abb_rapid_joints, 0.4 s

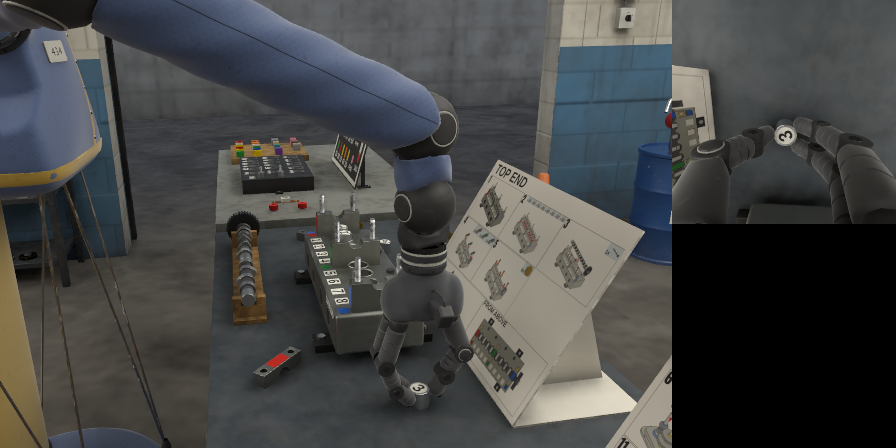R joints 99 61 -125 85 -63 6 -69, 753 -620 32, 0 0 -100, -100 -5 0, 22, tips 0 -23 177, 15 21 178, -15 21 178. Torso joints 745. Base. Camera 561 -1335 513, 10 94 -31, 99 -11 -2
MoveAbsJ [99.4,60.7,-124.9,85.1,-63.5,6.4,-68.5], vmax, fine, tool0;
g_MoveTo 21.9;
Set_thumb [0.0,-23.4,176.5];
Set_index [15.2,21.3,178.4];
Set_middle [-15.2,20.6,178.4];
Set_torso [744.6];
Set_base [0.0,0.0,0.0];

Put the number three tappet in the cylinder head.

MoveAbsJ [100.3,61.0,-124.7,85.7,-64.5,6.4,-68.5], vmax, fine, tool0;
g_MoveTo 4.7;
Set_thumb [0.0,-13.4,172.5];
Set_index [15.2,13.3,175.4];
Set_middle [-15.2,12.6,175.4];
